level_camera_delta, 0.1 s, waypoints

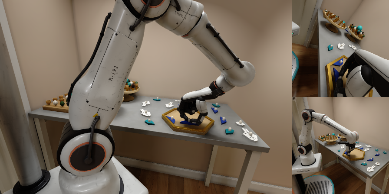R 219 315 585, -3 100 4, -67 -5 74, 0, tips 24 49 155, 26 81 157, 9 62 100, -14 58 89, -30 56 80. Base. Camera 361, 1 32 95, 100 -3 0

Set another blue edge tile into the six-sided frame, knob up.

R500506500499500501499t500501500i500499499m500500500r500500500l500500501 B499500500
